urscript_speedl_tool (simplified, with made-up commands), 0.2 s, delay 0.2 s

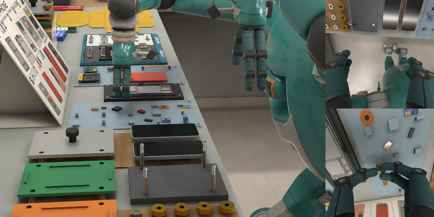R -93 498 1295, -1 100 0, -7 0 -100, 5, tips 0 -13 129, 12 12 131, -12 7 130. L 163 327 1000, 0 100 0, -11 0 99, 126, tips 0 75 145, 12 -74 147, -12 -74 147. Base. Camera 526, 0 38 93, 100 -1 0

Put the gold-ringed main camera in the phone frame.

right: speedl(in_tool([-0.051, -0.151, 0.013, 0.00, 0.00, 0.00]), a=5)
right: rq_move(255)
right: set_thumb([0.000, 0.000, 0.000])
right: set_index([0.000, 0.000, 0.000])
right: set_middle([0.000, 0.000, 0.000])
left: speedl(in_tool([0.000, 0.000, 0.000, 0.00, 0.00, 0.00]), a=5)
left: rq_move(0)
left: set_thumb([0.000, 0.000, 0.000])
left: set_index([0.000, 0.000, 0.000])
left: set_middle([0.000, 0.000, 0.000])
set_base([0.000, 0.000, 0.00])
